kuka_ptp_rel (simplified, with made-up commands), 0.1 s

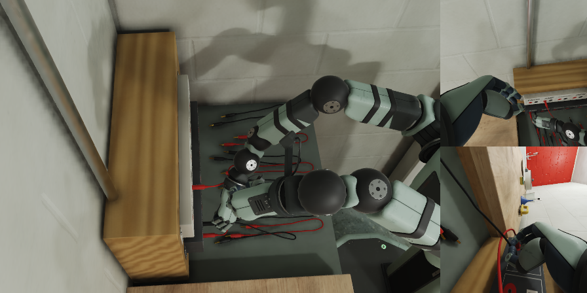R joints 113 10 8 77 -39 -5 -91, 632 -74 144, 55 13 -82, 2 98 18, 0, tips 13 34 89, 17 43 91, 6 38 53, -9 35 48. L joints 153 -1 33 49 30 -63 29, 580 26 589, 5 -61 -79, -92 -33 20, 9, tips 13 -29 105, 18 -50 105, 3 -50 105, -10 -51 102. Torso joints 752. Base. Camera 640 380 1363, -2 -50 -87, -100 6 -1

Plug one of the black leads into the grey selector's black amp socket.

R: PTP_REL {A1 0.09, A2 0.00, A3 -0.02, A4 0.14, A5 0.00, A6 0.05, A7 -0.02}
L: GRIP(8.9)
